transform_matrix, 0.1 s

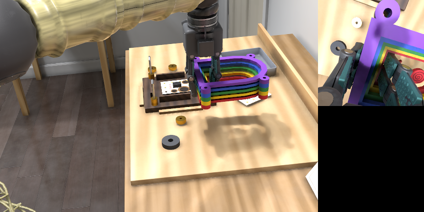R 695 -392 150, -1 0 -100, 94 -35 -1, 36. Camera 277 -1131 640, 32 78 -54, 90 -42 -8
matrix: 0.346 0.938 -0.009 0.695 0.938 -0.346 0.004 -0.392 0.001 -0.009 -1.000 0.150; gripper: 0.036

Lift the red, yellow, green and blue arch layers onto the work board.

matrix: 0.345 0.938 -0.004 0.700 0.938 -0.345 -0.005 -0.418 -0.006 -0.002 -1.000 0.136; gripper: 0.000
